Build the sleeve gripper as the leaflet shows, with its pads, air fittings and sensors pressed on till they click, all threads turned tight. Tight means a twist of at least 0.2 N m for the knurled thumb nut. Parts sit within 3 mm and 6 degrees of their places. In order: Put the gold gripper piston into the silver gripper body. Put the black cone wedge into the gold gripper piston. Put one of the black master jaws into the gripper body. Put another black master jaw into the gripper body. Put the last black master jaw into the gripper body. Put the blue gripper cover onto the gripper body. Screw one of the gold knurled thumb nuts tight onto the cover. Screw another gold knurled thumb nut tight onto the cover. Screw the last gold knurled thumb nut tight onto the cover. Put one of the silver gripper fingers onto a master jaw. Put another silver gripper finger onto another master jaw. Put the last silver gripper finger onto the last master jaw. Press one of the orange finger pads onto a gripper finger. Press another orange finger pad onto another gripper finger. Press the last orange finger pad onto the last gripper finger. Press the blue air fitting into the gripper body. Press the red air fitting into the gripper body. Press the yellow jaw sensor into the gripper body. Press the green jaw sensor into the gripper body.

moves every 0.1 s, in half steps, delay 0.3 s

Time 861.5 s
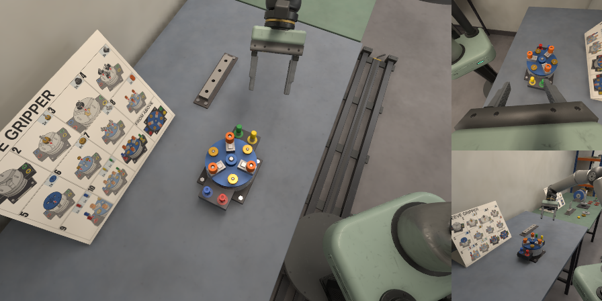C567 R525622337490568428401500515070e583546314

hold
hold
hold
hold
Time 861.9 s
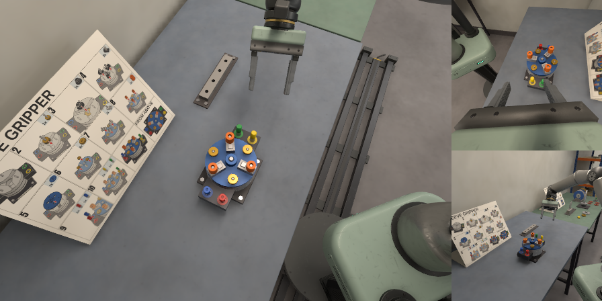C567 R525622337490568428401500514070e583546314

done
